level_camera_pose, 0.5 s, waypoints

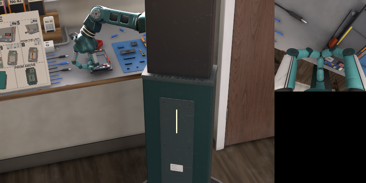R -247 959 1636, 0 100 0, 97 0 24, 8, tips 0 -10 135, 12 7 136, -11 7 136. Base. Camera 979, -3 55 83, 100 5 0
R438740659500600500597500524008t500500500i500500500m500500500 B500500500

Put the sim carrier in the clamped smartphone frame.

R438740659500600500597500524014t500497500i503502500m497501500
